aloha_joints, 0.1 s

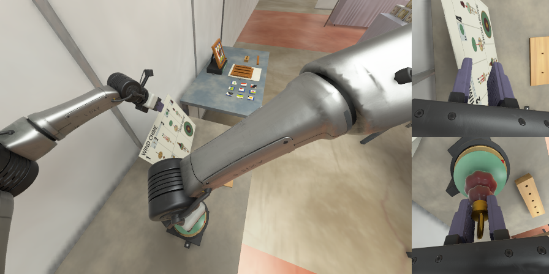R joints 132 5 -114 124 -60 54 148, 305 39 358, 0 0 -100, -74 -68 0, 21. L joints 97 30 -97 71 -88 56 9, 726 160 353, 46 -30 -84, -54 -84 0, 25. Torso joints 407. Base. Camera 234 -7 749, 61 -6 -79, -9 -100 0
[1.695, 0.530, -1.700, 1.236, -1.529, 0.971, 0.150, 0.26, 2.303, 0.082, -1.985, 2.168, -1.042, 0.947, 2.582, 0.22, 0.407, 0.000, 0.000, 0.000]

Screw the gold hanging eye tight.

[1.696, 0.533, -1.701, 1.240, -1.530, 0.972, 0.153, 0.26, 2.428, 0.007, -2.092, 2.168, -0.905, 0.811, 2.946, 0.13, 0.406, 0.000, 0.000, 0.000]
